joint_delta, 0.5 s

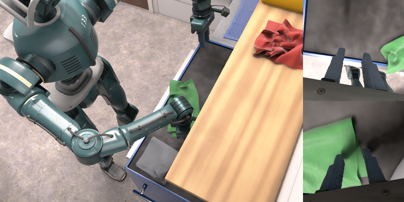R joints 83 12 -95 72 88 -76 35, 522 -7 411, 1 10 -100, 42 -90 -8, 33. L joints 53 69 -43 112 83 -93 37, 439 330 517, 18 -14 -98, 0 -99 14, 30. Torso joints 499. Base. Camera 736 -403 1417, -34 39 -86, 86 49 -12

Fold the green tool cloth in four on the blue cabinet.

R496497498495497501499500 B500500500
